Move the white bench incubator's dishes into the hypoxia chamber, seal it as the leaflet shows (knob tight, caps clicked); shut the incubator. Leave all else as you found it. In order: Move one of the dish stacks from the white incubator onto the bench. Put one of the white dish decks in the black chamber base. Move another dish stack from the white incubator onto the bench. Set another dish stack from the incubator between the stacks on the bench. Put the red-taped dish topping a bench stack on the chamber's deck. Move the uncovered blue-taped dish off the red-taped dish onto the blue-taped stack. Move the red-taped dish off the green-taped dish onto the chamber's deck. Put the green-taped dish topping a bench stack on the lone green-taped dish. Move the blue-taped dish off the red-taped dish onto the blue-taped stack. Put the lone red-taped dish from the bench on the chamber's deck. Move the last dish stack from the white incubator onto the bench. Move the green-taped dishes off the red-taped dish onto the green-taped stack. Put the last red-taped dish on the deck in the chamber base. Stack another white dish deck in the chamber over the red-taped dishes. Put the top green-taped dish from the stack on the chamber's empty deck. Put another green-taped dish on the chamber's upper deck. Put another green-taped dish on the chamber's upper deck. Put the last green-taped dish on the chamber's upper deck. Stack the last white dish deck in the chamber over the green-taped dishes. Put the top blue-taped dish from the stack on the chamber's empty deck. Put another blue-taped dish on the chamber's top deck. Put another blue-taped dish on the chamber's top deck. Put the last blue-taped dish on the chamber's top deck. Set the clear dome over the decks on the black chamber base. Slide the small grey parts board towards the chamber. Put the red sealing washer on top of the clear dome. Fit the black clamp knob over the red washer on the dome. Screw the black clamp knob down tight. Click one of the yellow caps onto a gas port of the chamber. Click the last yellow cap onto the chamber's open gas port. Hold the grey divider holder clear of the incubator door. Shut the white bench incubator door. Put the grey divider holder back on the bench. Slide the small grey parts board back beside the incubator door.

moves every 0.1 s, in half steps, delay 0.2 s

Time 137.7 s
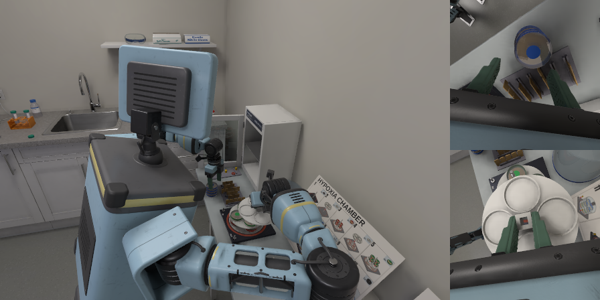C530 R539666442488582556598500520022e560618333 L491697511500600499542500591074e419635536

R477514582502488501500
R483516560500490500500
R488514539500494500500
R496508518
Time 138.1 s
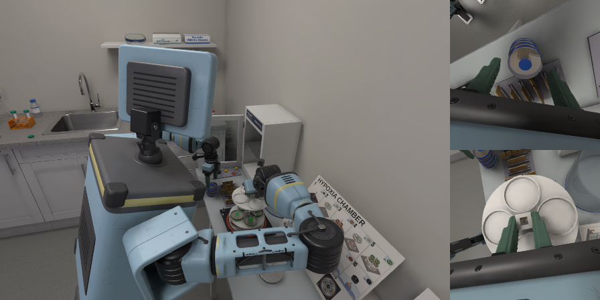C530 R535669458483582555596501528022e561619352 L489697512500600499539501592074e417634536

hold
hold
hold
hold
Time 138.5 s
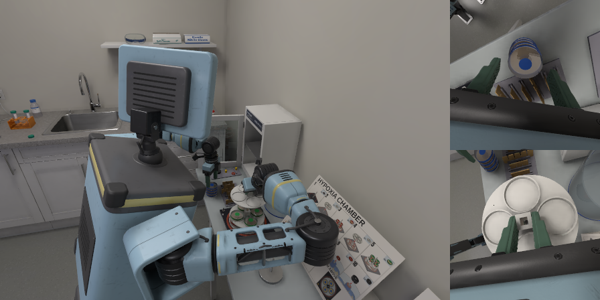C530 R535670459483582555596501528022e561620355 L489697512500600499539500592074e417634536

R497508501 L502516501
R496516503 L502532501500498500500
R497522501 L500532500
R500522500 L500522500500500500480
R500530500 L500512500
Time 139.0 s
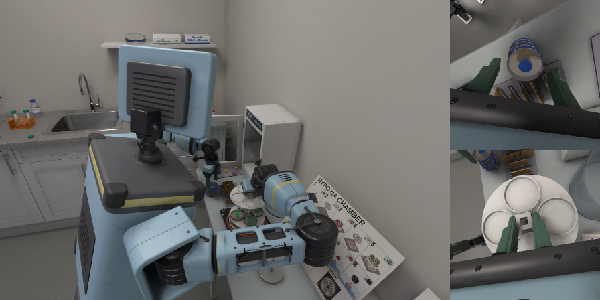C530 R534672460483582555596501528022e561621355 L489702512500600499539501592074e417637536

R500540500
R498546499
R500546500
R499544502e500516504 L500500500500500500495
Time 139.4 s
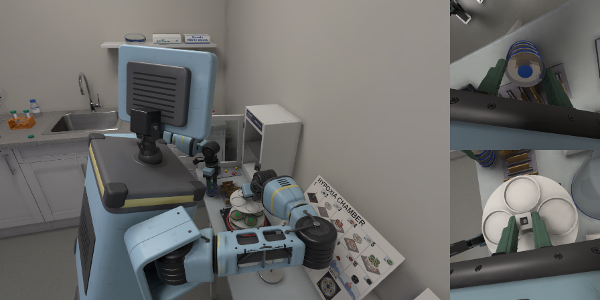C530 R534681459483582555596501528022e561626355 L489704512500600499539501592058e417637536

R500542500
R500534500
R500522500
R500510500
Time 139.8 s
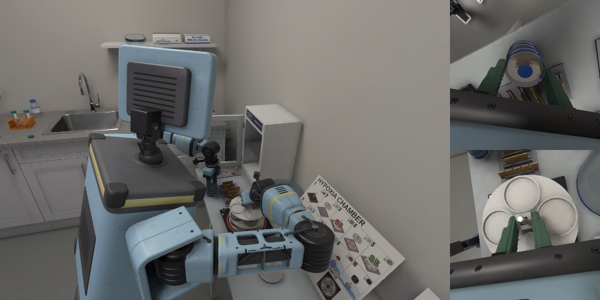C530 R534689460483582555596501529022e561630356 L489704512500600499539501592058e417637536

hold
hold
R500500500500500500516 L507486494
R501498498500502500521 L517470488
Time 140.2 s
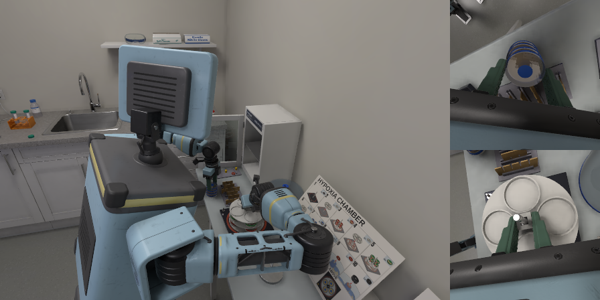C530 R534691460483582555596501529022e561630357 L489704512500600499539501592058e417637536

R503484488500506500500 L537458478
R507468477500510500500 L555456464
R513452464500514500500 L569456453e582482485
R518444451500518500500 L578460446
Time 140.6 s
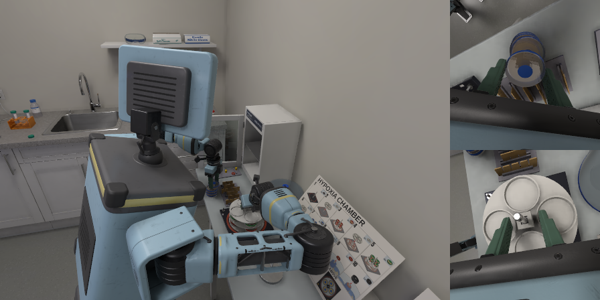C530 R534687457485582556597501525043e561628354 L497696507500600499539500592058e425635535

R526444439500520500500 L584470444
R534456428497522501503 L584484442
R539460421500524500500e491476412 L587492441
R543462418500524500500e484478411 L589496442
